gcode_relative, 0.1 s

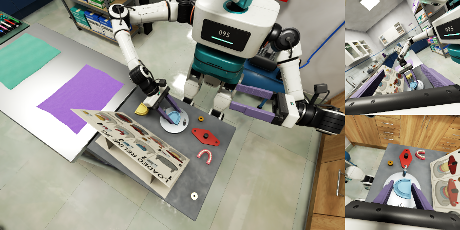R 488 -62 46, 4 65 -76, 100 -5 0, 61. L 436 143 295, 4 -99 -12, -91 1 -42, 128. Base. Camera 796 86 736, -40 -21 -89, -46 89 0

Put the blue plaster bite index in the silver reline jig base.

T1 G91 G1 X0.0 Y0.0 Z0.0 A0.0 B0.0 C0.0 S51.4
